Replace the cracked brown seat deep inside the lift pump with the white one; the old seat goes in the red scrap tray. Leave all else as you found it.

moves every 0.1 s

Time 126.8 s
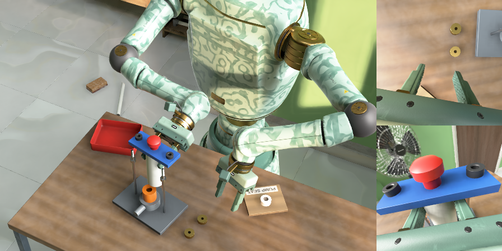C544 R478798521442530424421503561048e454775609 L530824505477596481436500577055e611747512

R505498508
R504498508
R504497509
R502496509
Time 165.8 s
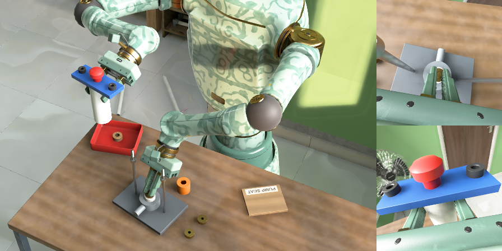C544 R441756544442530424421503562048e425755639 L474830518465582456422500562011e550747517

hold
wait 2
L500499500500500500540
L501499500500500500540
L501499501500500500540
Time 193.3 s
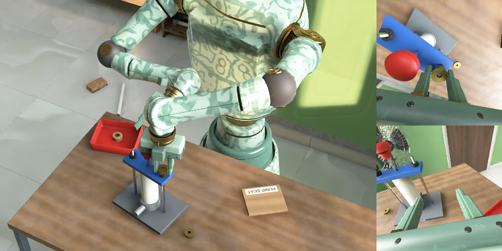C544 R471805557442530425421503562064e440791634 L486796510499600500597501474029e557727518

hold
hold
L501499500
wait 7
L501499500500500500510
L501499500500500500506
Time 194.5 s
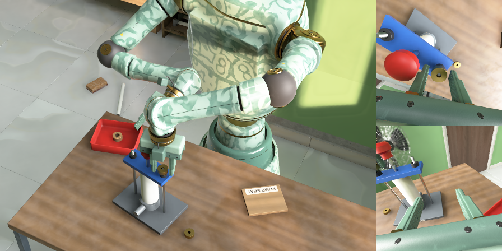C544 R471805557442530425421503562064e440791634 L486796510499600500596501474039e557727518

hold
L500500501500486500500
L500500501500464500500
L501500501500450500500
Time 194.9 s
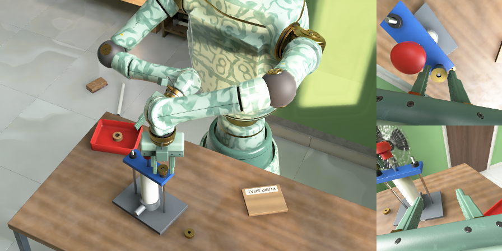C544 R471805557442530425421503562064e440791634 L486796510500600500600500508035e557727518

L501499500500446500500
L501499500500445500500
L500499501500446501500
L500499501500446501500
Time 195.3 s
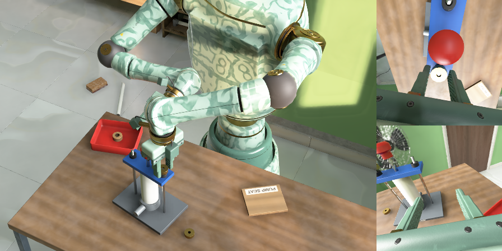C544 R471805557442530425421503562064e440791634 L486796510500600499562501578035e557728518

L500499501501445500500
L500500500501445500500
L500500500500445500500
L501500500500445500500
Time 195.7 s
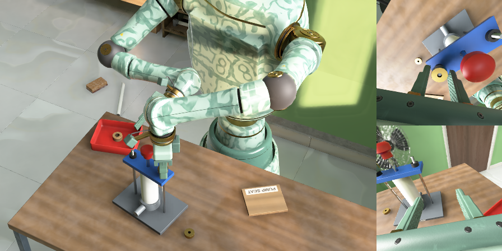C544 R471805557442530425421503562064e440791634 L486796510500600500494500600035e557729517

L501499501500446501500
L500499501500445501500
L500500501500445500500
L500500500501445500500
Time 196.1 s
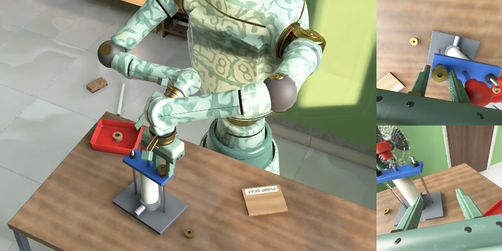C544 R471805557442530425421503562064e440791634 L486796510500600500417500555035e558730517

L500499500500446500500
L501499500500446500500e499500500
L501500501500446500500
L500499501500445500500
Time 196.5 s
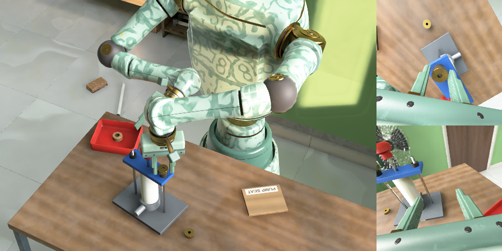C544 R471805557442530425421503562064e440791634 L486796510500600500403500477035e558730517

L500500501501446500500
L500500500501445501500
L501499500500445501500
L501499500500446500500
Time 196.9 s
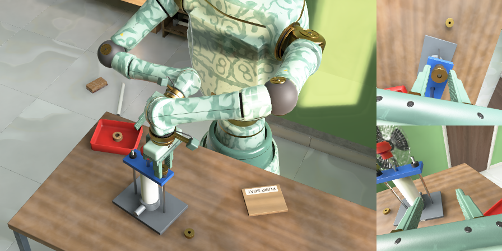C544 R471805557442530425421503562064e440791634 L486796510499600500451500413035e558732516

L500499501500445500500
L500500501500446500500e499501500
L501500501501445500500
L499500503501457500500e501520496
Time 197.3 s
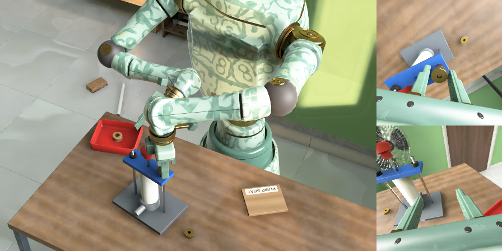C544 R471805557442530425421503562064e440791634 L486796510500600500528500404035e558733516

L500499501500474500500e502542493
L501499498500483501500e501545494
L501500499500487501500e499536498
L500500500500488500500e496530501
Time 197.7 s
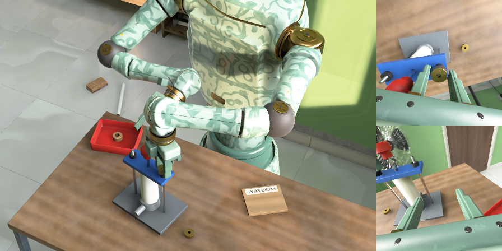C544 R471805557442530425421503562064e440791634 L486796510499600500552500414035e558749514

L500500500500488500500e495526503
L501500500500487500500e495523504
L501499500500487500500e495519504
L500500501500488500500
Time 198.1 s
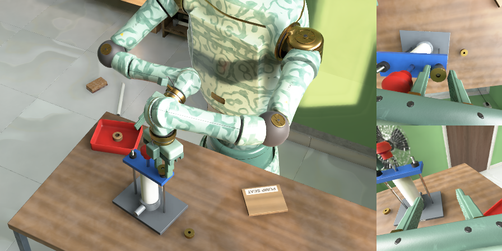C544 R471805557442530425421503562064e440791634 L487796510499600500567501426035e556759515

L500500501500493500500
hold
hold
hold
L500500500500500500491
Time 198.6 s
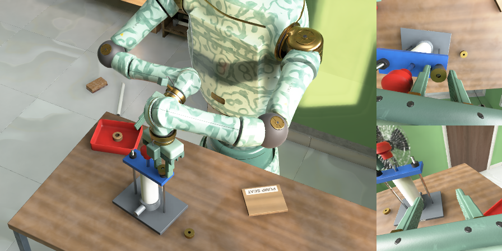C544 R471805557442530425421503562064e440791634 L487796510499600500570501429035e556761516

hold
hold
hold
L500500500500504500496
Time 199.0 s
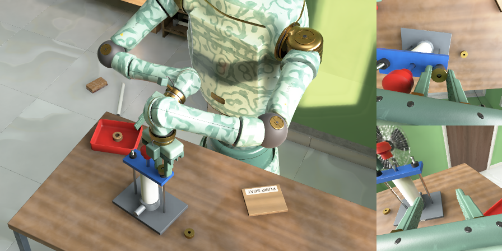C544 R471805557442530425421503562064e440791634 L486796510499600500570501429029e556761516

L500500500499523500500
L500500500499543500500
L500500500499553499500e504481496
L500500500499555499500
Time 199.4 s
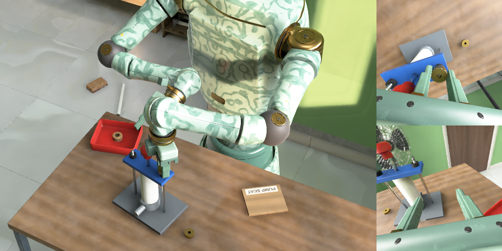C544 R472805557442530425421503562064e440791634 L486796510499600500524500403029e557757515

L500500500499554500500
L500500501499555500500
L500500501499555500500
L500500501499554500500
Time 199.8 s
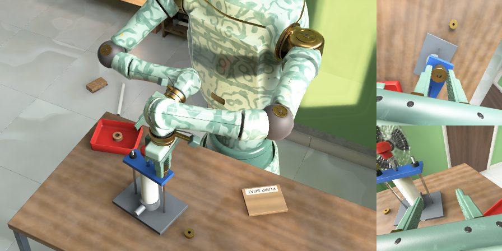C544 R471805557442530425421503562064e440791634 L486796510499600501445500417029e558751514

L500500501498555500500
L500500501498555500500
L500500501499554500500
L500500501499554500500
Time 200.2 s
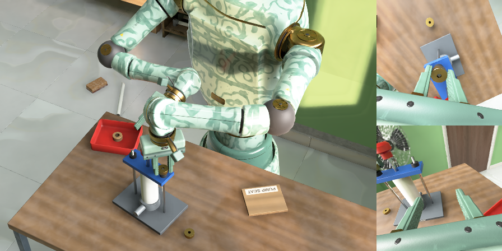C544 R471805557442530425421503562064e440791634 L486796510500600500401500484029e558747514

L500500501499554500500
L500500502499554500500
L501500502499554499500
L501500501500555499500
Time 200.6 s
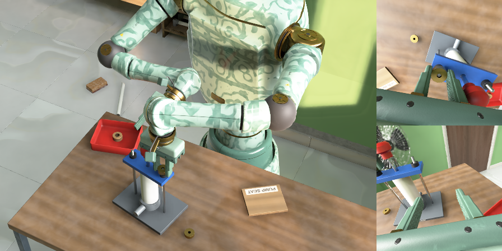C544 R471805557442530425421503562064e440791634 L486796510499600500415500553029e558743514

L501500501500554499500
L501500501499554500500
L501500501499555500500
L501500501499555499500
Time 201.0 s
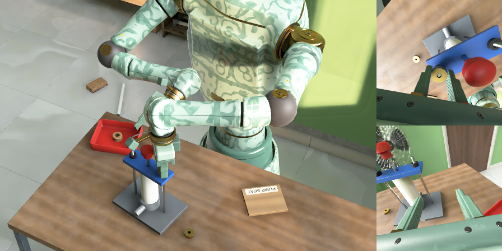C544 R471805557442530425421503562064e440791634 L486796510499600500491500600029e559740514

L501500501499554499500
L501500501499555499500
L501500501499555500500
L501500501499555500500
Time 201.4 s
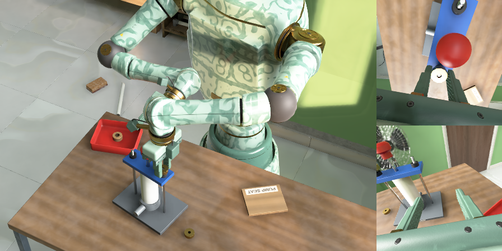C544 R471805557442530425421503562064e440791634 L486796510499600500567500575029e558737515

L501500501499555500500
L501500501499554500500
L501500500499555500500e501499500
L501500500499552500500
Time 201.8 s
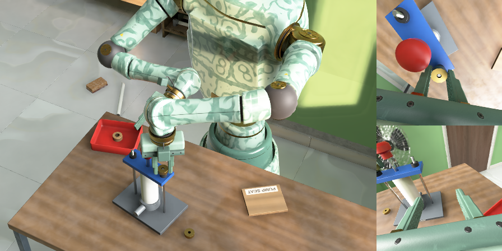C544 R471805557442530425421503562064e440791634 L486796510499600500600501502029e558735515

L501500500499532500500
hold
hold
L501500500500500500500
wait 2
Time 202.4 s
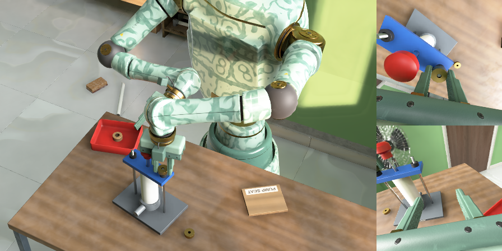C544 R471805557442530425421503562064e440791634 L486796510499600500596501474029e558735515

L500500501500500500510
L500500501500500500506
L500499500500496500500
L500499500500477500500
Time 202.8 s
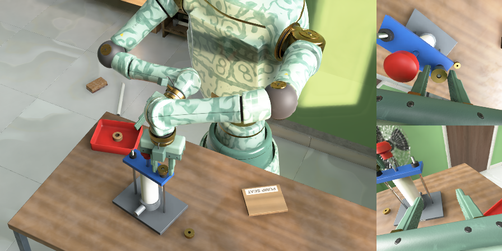C544 R471805557442530425421503562064e440791634 L486796510499600500597501476035e558735515

L500499500500457500500
L501500500500447500500
L501500500500445500500
L500499501500445500500
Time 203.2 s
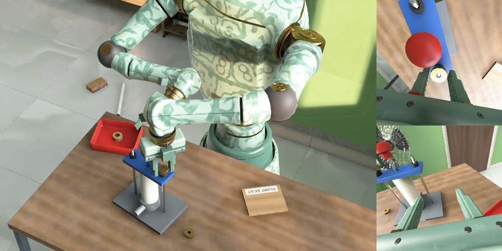C544 R471805557442530425421503562064e440791634 L486797510500600500589500546035e558736515

L500499501501446501500
L500500500501446501500
L501499500500445500500
L501499501500446500500
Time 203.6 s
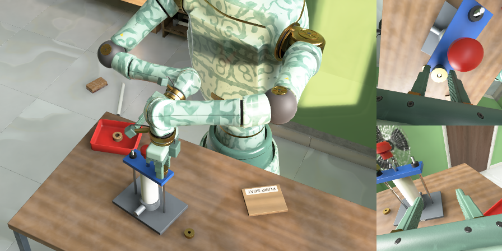C544 R471805557442530425421503562064e440791634 L486796510500600500526500596035e558738515

L500500501500446500500
L500500500500445500500e500510499
L500499500500445501500
L501500501501445501500
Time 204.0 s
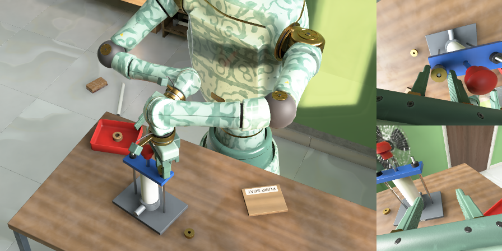C544 R471805557442530425421503562064e440791634 L486796510500600500448500585035e558742514

L500499501501446500500
L500500500500446500500
L500500500500445500500
L501499501501446500500
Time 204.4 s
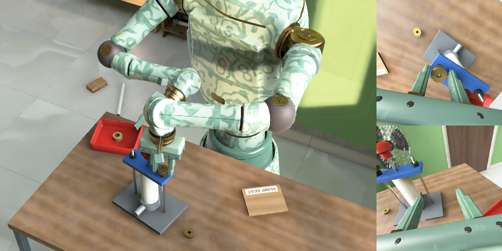C544 R471805557442530425421503562064e440791634 L486796510499600500404500529035e558745514

L501499500500446500500
L500500500500445500500
L500500501501445500500
L500499501500446500500e499512501
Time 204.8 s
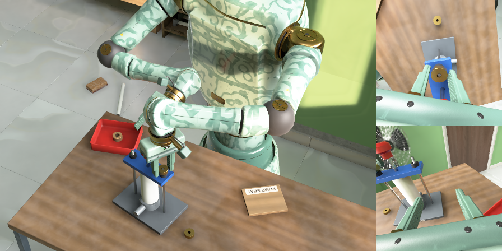C544 R471805557442530425421503562064e440791634 L486796510500600500419500441035e558749514

L501500500500446500500
L500500500500446501500
L500499500500445501500
L500499501501446500500
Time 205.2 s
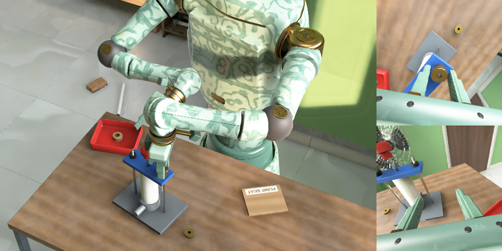C544 R471805557442530425421503562064e440791634 L486796510499600499488499401035e558754514

L500499501501447500500
L500500501501451500500
L501500501500455500500e497515503
L501500500500466500500e495521505
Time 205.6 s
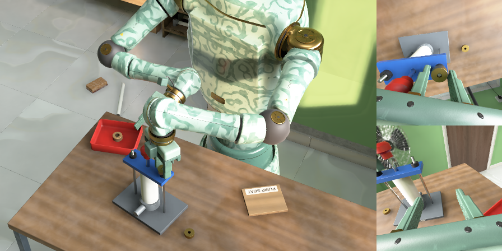C544 R471805557442530425421503562064e440791634 L486796510500600500559500419035e556758515

L500500500500483500500
hold
hold
L501499501500501500491
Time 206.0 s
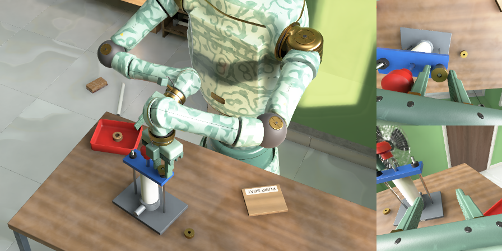C544 R471805557442530425421503562064e440791634 L486796510500600500571500429035e555762516

hold
L500499500500503500500
L500499501500521500500
L500499501500542500496
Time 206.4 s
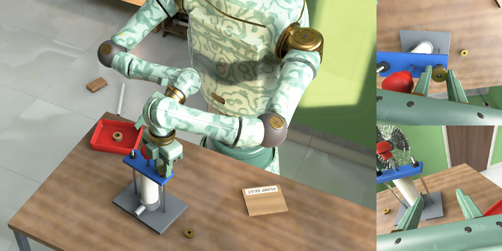C544 R471805557442530425421503562064e440791634 L486796510500600500561500420029e555761516

L500499501500552500500e506481495
L500500501499554500500
L500500501499554500500
L500500501499554499500
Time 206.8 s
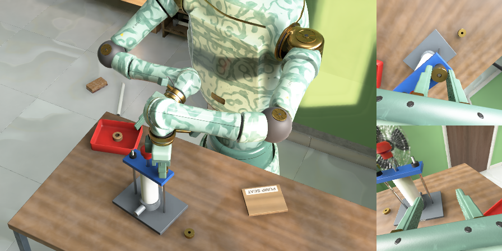C544 R471805557442530425421503562064e440791634 L486797510499600500485500401029e557754514

L500500501499555499500
L500500501499554500500
L500500501499555500500
L500500502499555500500
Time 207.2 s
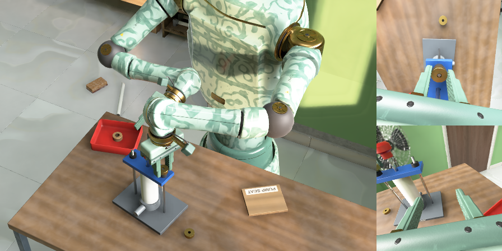C544 R471805557442530425421503562064e440791634 L486797510500600500417500444029e558749514

L501500502499555500500
L501500502499554500500
L501500502499555500500
L501500502500555500500
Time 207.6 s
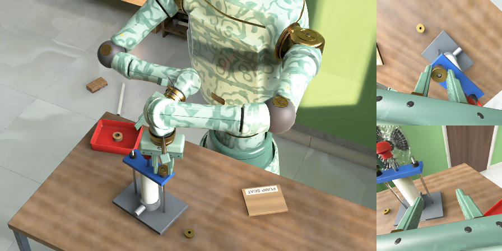C544 R471805557442530425421503562064e440791634 L486797510499600500403500522029e558745514

L501500502500555499500
L501500502500554499500
L501500502499554500500
L501500501499555500500
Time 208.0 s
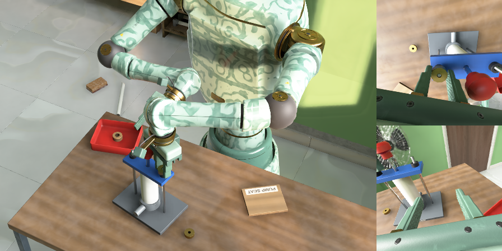C544 R471805557442530425421503562064e440791634 L486797510499600500450500587029e559742514

L501500501500555499500
L501500501499554499500
L501500501499554499500
L501500501499555499500e500497501
